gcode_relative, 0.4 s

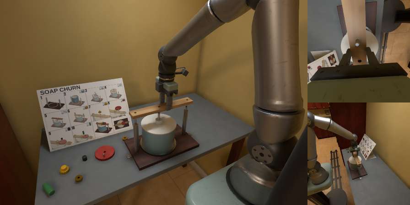R 451 81 1030, 1 0 -100, -100 0 -1, 43. Camera -114 441 1401, 78 -41 -47, -46 -89 1

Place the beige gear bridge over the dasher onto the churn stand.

G91 G1 X-0.9 Y0.2 Z-3.0 A-0.2 B0.3 C-0.3 S33.3
